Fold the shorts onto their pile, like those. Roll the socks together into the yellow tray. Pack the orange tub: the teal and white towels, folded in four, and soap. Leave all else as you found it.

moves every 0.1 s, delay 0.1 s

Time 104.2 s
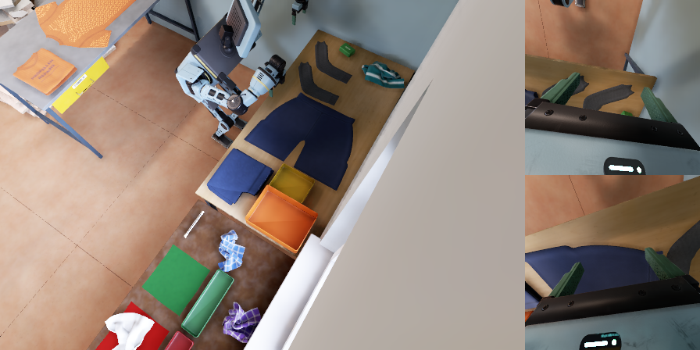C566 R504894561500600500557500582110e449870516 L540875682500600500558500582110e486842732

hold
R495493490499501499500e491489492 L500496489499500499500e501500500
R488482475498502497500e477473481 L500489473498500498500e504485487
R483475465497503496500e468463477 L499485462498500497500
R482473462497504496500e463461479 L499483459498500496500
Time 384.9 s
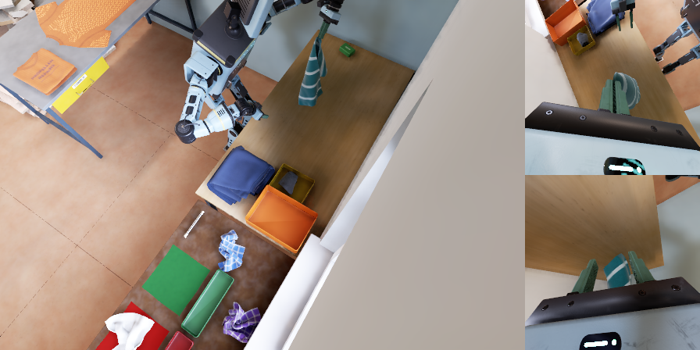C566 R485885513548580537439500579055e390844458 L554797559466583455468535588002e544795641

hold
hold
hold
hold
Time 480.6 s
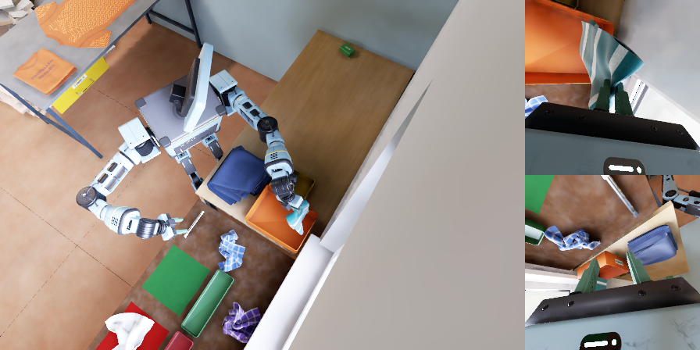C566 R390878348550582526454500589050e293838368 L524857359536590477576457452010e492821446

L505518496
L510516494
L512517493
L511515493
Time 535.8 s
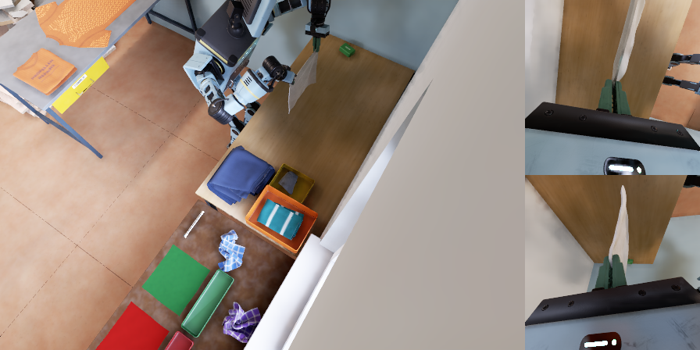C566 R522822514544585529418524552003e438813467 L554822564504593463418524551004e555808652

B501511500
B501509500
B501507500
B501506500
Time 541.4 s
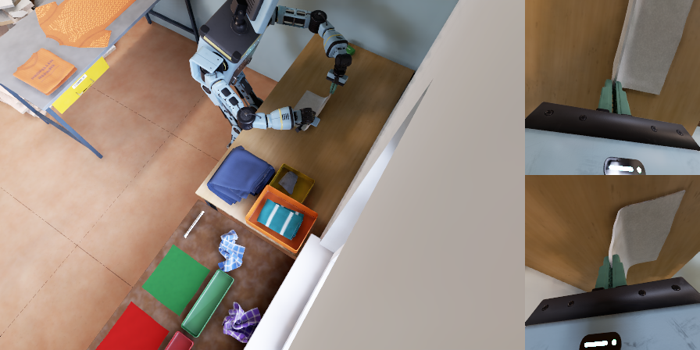C566 R555901509526588541415500553003e464851481 L586901558485596475416500554004e563846642

hold
hold
R492501504498500498500 L493500506499499498500
R484502509496500495500 L486501511497499495500
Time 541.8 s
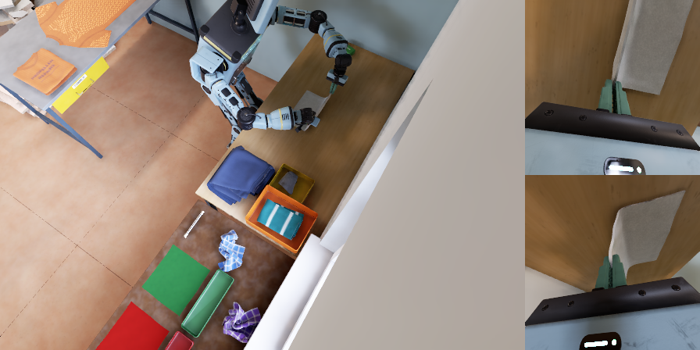C566 R555901509526588540415501553003e464851481 L585901558485596475415501553004e563846642

R481502512495500494500e477497485 L482502513496500494500
R481502512495500494500e479496487 L482502512496500494500
R483505510496500494500e480499488 L484505511496500494500
R483510509496500494500 L484509510496500493500
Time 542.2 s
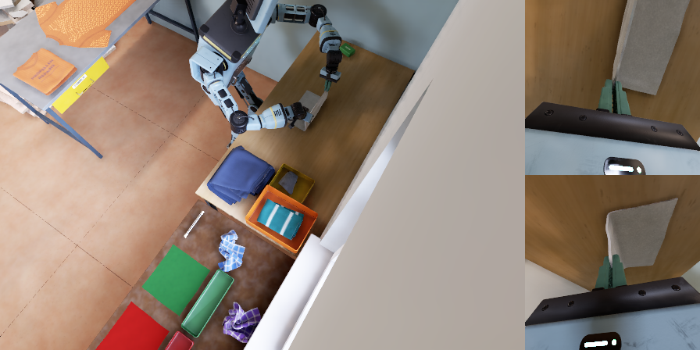C566 R547902514535587534416513553003e455850475 L578902563494595469416512553004e564846654

R483510509496500494500 L484510510496500493500
R484509510496500493500 L484509511496500493500e497500520
R484510510496500493500 L484510511496500493500
R484510509495500493500 L485509510496500493500
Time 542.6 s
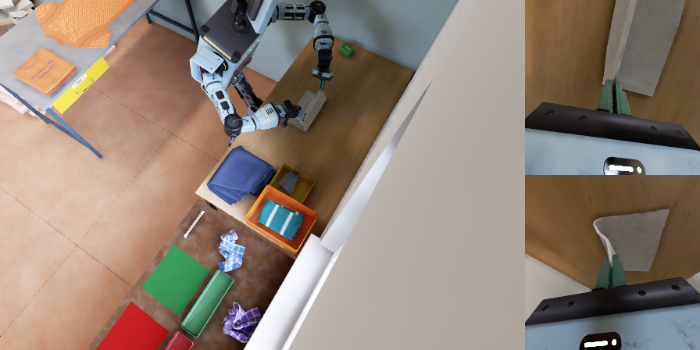C566 R540907519544585529418524552003e447851471 L571906568504593463418524551004e563848664

R484513509495500493500 L485512509496500493500
R486513508495500493500 L487513508496500492500
R487513507495500492500 L488514509495500491500
R487514508495500492500 L487514508495500492500
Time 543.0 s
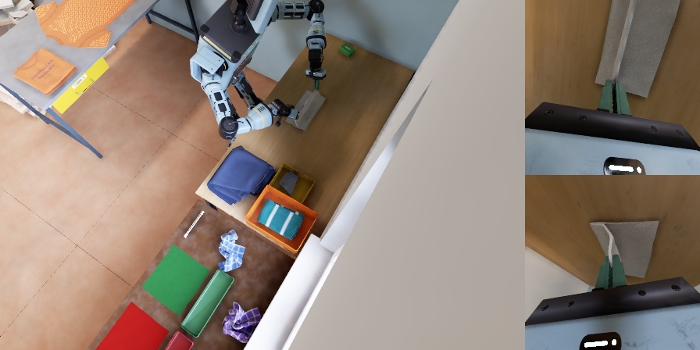C566 R534912523553582523421537550003e440855469 L564912571514589457421536549004e562851671

R487514508495500492500 L487514508495500492500
R487514507494500492500 L488514508495500492500e491522514
R489513506494501493500 L489513507496500492500e490526514
R491512505493501494500 L491513506496500492500e489525511
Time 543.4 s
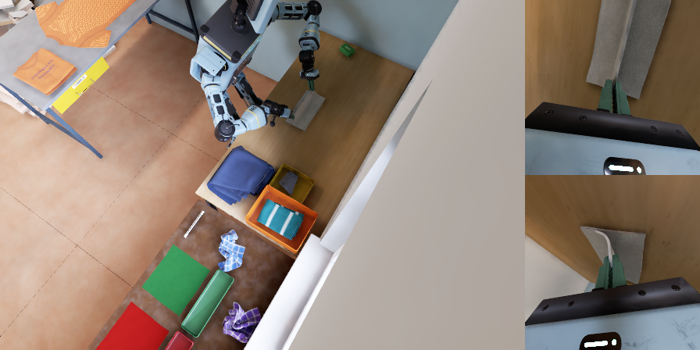C566 R528918526562576517427550546003e435861469 L559918575524583450426549546004e559858677

R492512504493502494500 L492512505495500492500e488523511
R493513504493502494500 L492512505495500492500e487523511
R496510503494501494500 L494510504496500493500e488520509
R498507501495501495500 L496507503497500494500e490515507
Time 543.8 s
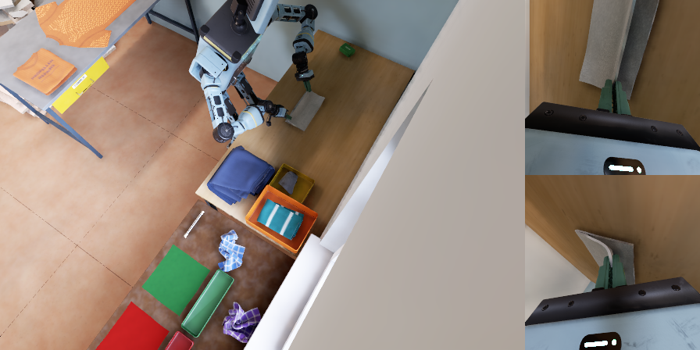C566 R525923528569572508433561542003e432869471 L555923577533576444432560542004e554868682

R500506500496500495500 L497506502497500494500e490513506
R500506499497500495500 L497506502497500494500e491513506
R500504500498500496500 L497504501
R500501500 L499502501499500499500
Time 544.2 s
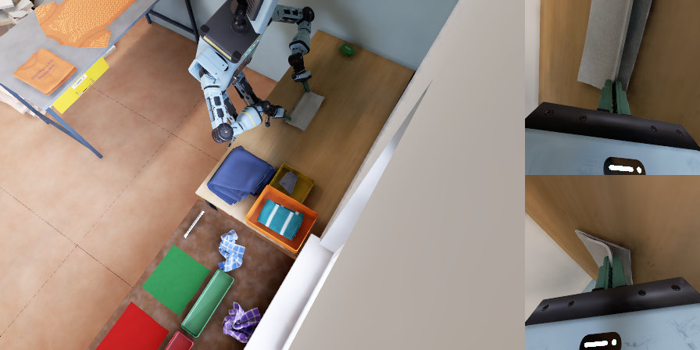C566 R525926528574567504437567539003e430873473 L554926578539571441437567539004e549874685

hold
hold
R500500499500500500514 L500500500500500500514
R500499499500500500509 L500499500500500499508e497504501
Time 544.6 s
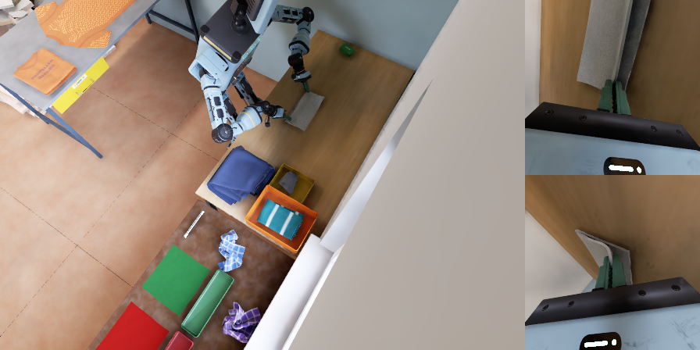C566 R525926528575566504438568539003e430874473 L554926578539570441437568539004e549875685

Le495506502
R500499501500500500507 L500500500500500500503
Le496505502
L499500500
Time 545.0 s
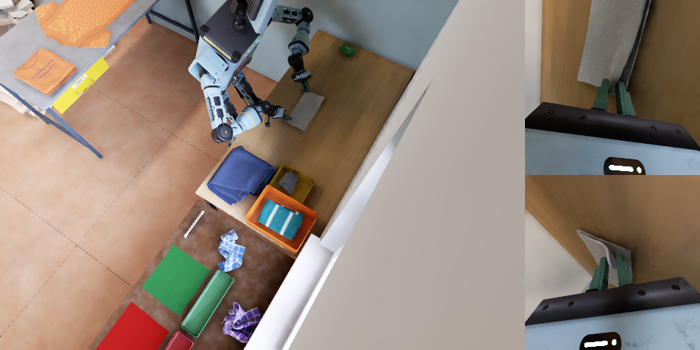C566 R525926528575566504438568539019e429873473 L554925578540570441438568539019e548876686

R495499500 L496499503e495506505
R489499501501500500500 L493498506e493505508
R486499501 L492499508e493504509
R486498501 L492499507e494503508
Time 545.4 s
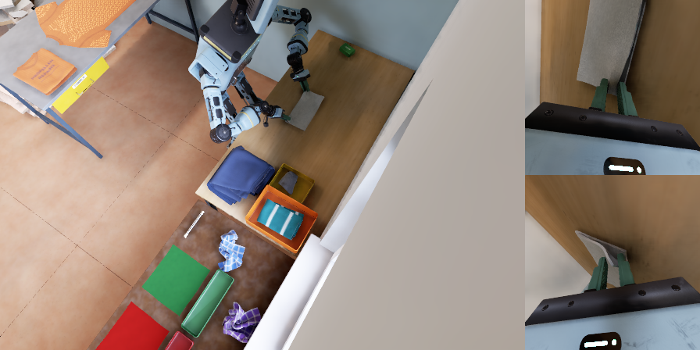C566 R522925529575566504438568539019e427873472 L552925580539570440438568539019e545879688

R486499501 L492500507e493504508
R486497500500500500504 L493497508500500499505e493503509
R484493499 L492493508e493503509
R483488498500500500504 L491487508500500500504e492503509
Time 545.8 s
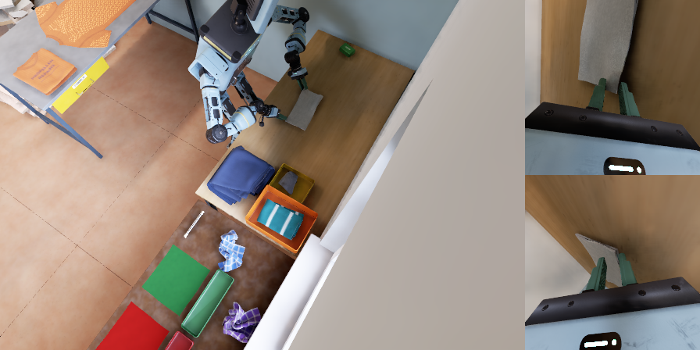C566 R515924529575566504438568539023e422873471 L549924583540570441438568539024e542880691

R483484497 L491484508e492502509
R484485497 L492486507e493502508
R491491498 L496492504e496502505
hold
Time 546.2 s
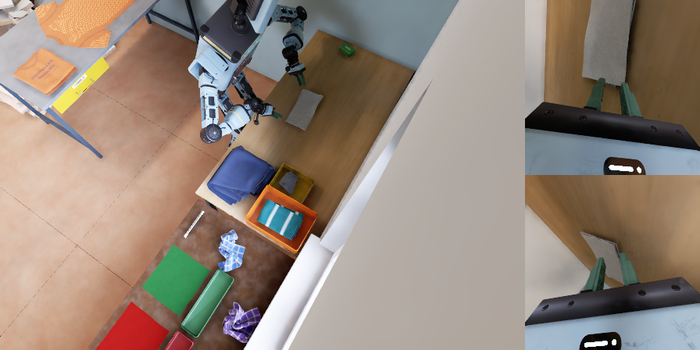C566 R508918527575566504438568539027e416868469 L545918587540570440438568539028e539881695

R500500500
hold
R499500499500500501503 L500499499501501500500
R497496492501502503500 L500496492504506500500
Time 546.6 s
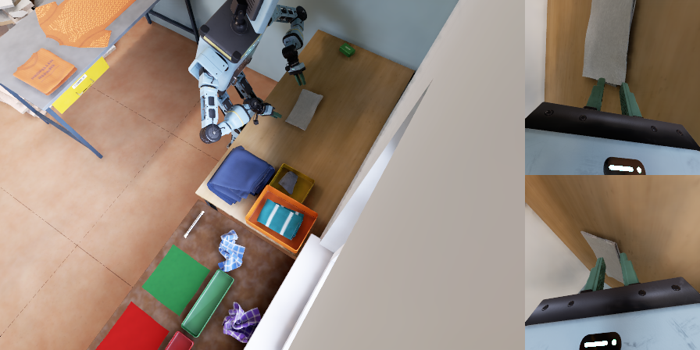C566 R508918528575566504438568539028e415868469 L545918587540570441438568539028e539882695

R494491485503505504500 L500492483507510499503
R493489481504506505500 L499490479509512498500
R493489481505505505504 L498490480509512498500
R493488482505505505500 L499490481509512498500
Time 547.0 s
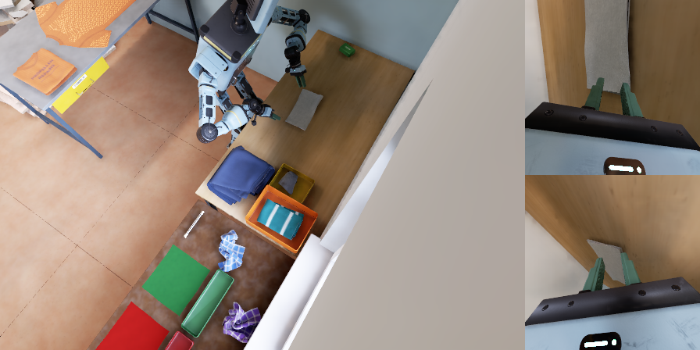C566 R505914521571571503437562547034e412863467 L545914580533575443447565555031e544882687

R492488481505505505503 L499490481509512498503
R492489481505505506500 L499490480509512498500
R493489481505506506500 L499490480509512498500
R493488481504506505500 L499490481509511498500e514489468
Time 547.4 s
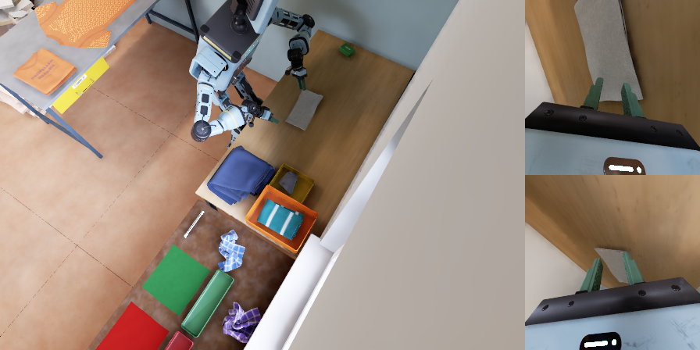C566 R502909513565576503436552556037e405856466 L544910571525582448461557572034e550880674

R492489481504505505504 L499490481509511498503
R492489481505505505500 L499490481509512498500
R493489481505506506503 L499490481509512498500
R493489481504506506500 L499489481509512498500
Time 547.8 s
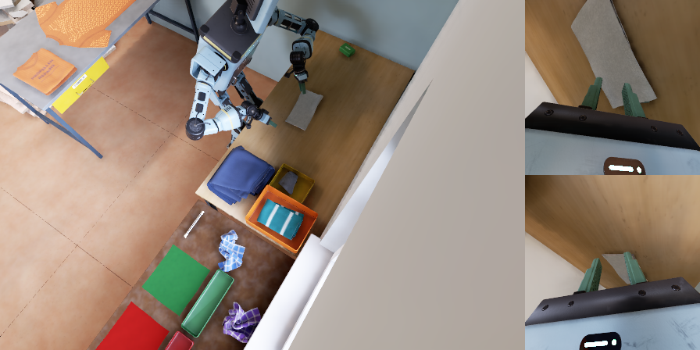C566 R498904504559581503437543565044e399850465 L544906563520588456477547585037e555876660

R493489482504505505500 L499491481509512498503
R496491485505505505500 L497496481509512498500
R500493488505505505500 L494502481509511498500
R502494490504505505500 L493504481509511498500
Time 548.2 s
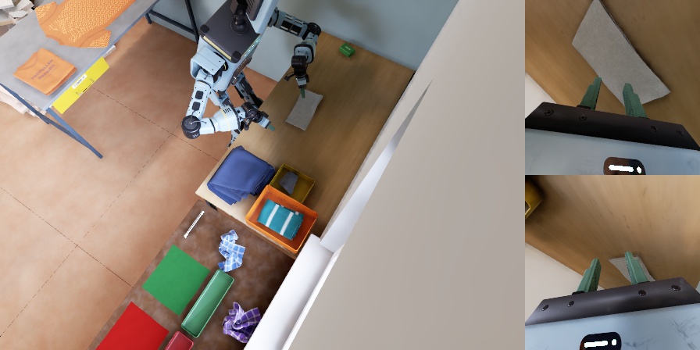C566 R496899497552585505440533573044e395846466 L542903554516593466496535593040e557871646

R502495489504506506503e506494498 L493504481509512497504
R502494489505506506500 L492504481509512497500
R501494490505505505500 L492504481509512498500
R501495490504505505500 L493504481509512498500
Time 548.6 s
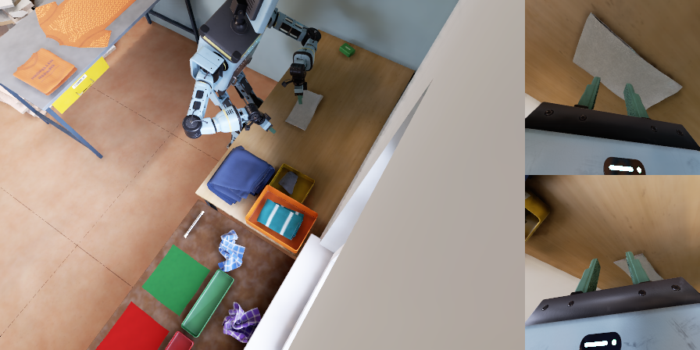C566 R497897492545589507444522580047e398844465 L539905546515596477514521597044e556868632

R502494489504505505500 L493503481509511498503e494489470
R502494489505505505500 L493503481509511498500e492488470
R502493489505506506500 L493503481508512498500
R501493490504506506500 L493503481508512498500
